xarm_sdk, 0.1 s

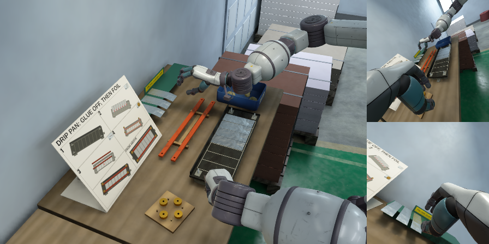R 920 -26 137, 70 0 -71, 71 1 70, 35, tips 21 30 153, 30 86 155, 6 86 155. L 582 517 163, 10 -14 -99, -57 81 -17, 34, tips 21 -31 153, 30 -85 155, 6 -85 154. Base. Camera 425 1113 962, 31 -71 -64, -92 -40 0
right.set_servo_cartesian([919.9, -25.6, 137.1, 135.3, 0.2, 90.2])
right.set_gripper_position(253)
right.move_thumb(21.2, 30.2, 153.4)
right.move_index(29.6, 85.9, 154.8)
right.move_middle(5.7, 86.3, 154.6)
left.set_servo_cartesian([582.5, 517.3, 163.4, -170.1, 0.0, -144.9])
left.set_gripper_position(242)
left.move_thumb(21.5, -30.9, 153.3)
left.move_index(29.8, -85.3, 154.9)
left.move_middle(5.9, -85.2, 154.4)
base.move(0.0, 0.0, 0.0)

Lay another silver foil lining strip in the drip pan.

right.set_servo_cartesian([927.7, -30.8, 136.1, 135.3, 0.0, 90.3])
right.set_gripper_position(254)
right.move_thumb(21.4, 29.9, 153.5)
right.move_middle(5.7, 86.4, 154.7)
left.set_servo_cartesian([582.4, 517.1, 163.3, -170.1, -0.1, -144.9])
left.set_gripper_position(243)
left.move_thumb(21.7, -30.9, 153.4)
left.move_index(29.8, -85.5, 155.0)
left.move_middle(5.9, -85.4, 154.5)
